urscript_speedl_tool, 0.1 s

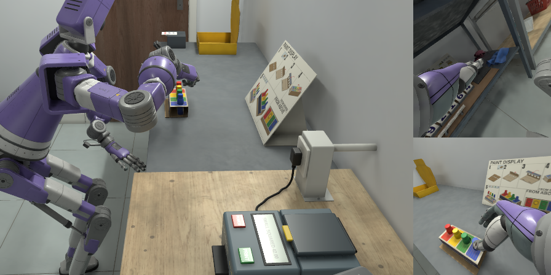R -76 570 1495, -20 78 59, 95 0 32, 43, tips 15 18 125, 23 76 126, 7 76 125, -10 40 66. L -333 1012 1538, 19 98 -10, -87 22 44, 29, tips 56 -104 74, 27 -143 97, 4 -153 102, -18 -145 98. Base. Camera 1566, 1 47 88, 100 -3 0

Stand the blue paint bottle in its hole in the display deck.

speedl(in_tool([0.052, 0.007, -0.175, 0.00, 0.00, 0.00]), a=5) # right
rq_move(138) # right
set_thumb([0.000, 0.000, 0.000]) # right
set_index([0.000, 0.000, 0.000]) # right
set_middle([0.000, 0.000, 0.000]) # right
set_ring([0.000, 0.000, 0.000]) # right
speedl(in_tool([0.000, 0.000, 0.000, 0.00, 0.00, 0.00]), a=5) # left
rq_move(177) # left
set_thumb([0.000, 0.000, 0.000]) # left
set_index([0.000, 0.000, 0.000]) # left
set_middle([0.000, 0.000, 0.000]) # left
set_ring([0.000, 0.000, 0.000]) # left
set_base([0.000, 0.000, 0.00])
